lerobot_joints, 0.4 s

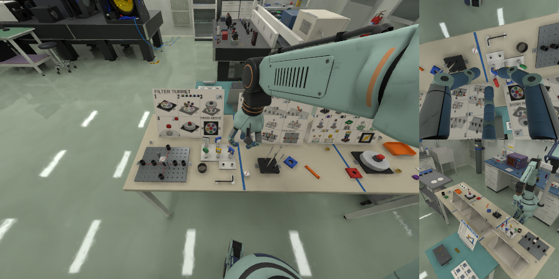R joints -31 9 102 -3 65 -35, 381 225 291, 0 0 -100, 39 92 0, 35, tips 0 -26 147, 22 12 146, -22 12 146. Torso joints 314. Base. Camera 41 236 699, 59 20 -78, 33 -95 0
{"j1.pos": -31.2, "j2.pos": 9.0, "j3.pos": 102.4, "j4.pos": -2.6, "j5.pos": 64.5, "j6.pos": -34.8, "grip.pos": 24, "thumb_x.pos": 0.0, "thumb_y.pos": -25.6, "thumb_z.pos": 146.6, "index_x.pos": 21.8, "index_y.pos": 12.5, "index_z.pos": 146.4, "middle_x.pos": -21.8, "middle_y.pos": 12.4, "middle_z.pos": 146.4, "t1.pos": 314.5, "forward.pos": 0.0, "left.pos": 0.0, "turn_left.pos": 0.0}

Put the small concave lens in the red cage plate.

{"j1.pos": -31.1, "j2.pos": 8.9, "j3.pos": 102.5, "j4.pos": -2.6, "j5.pos": 64.5, "j6.pos": -34.9, "grip.pos": 24, "thumb_x.pos": 0.0, "thumb_y.pos": -25.7, "thumb_z.pos": 146.6, "index_x.pos": 22.1, "index_y.pos": 12.6, "index_z.pos": 146.5, "middle_x.pos": -22.2, "middle_y.pos": 12.6, "middle_z.pos": 146.5, "t1.pos": 314.4, "forward.pos": 9.6, "left.pos": 69.3, "turn_left.pos": 4.7}
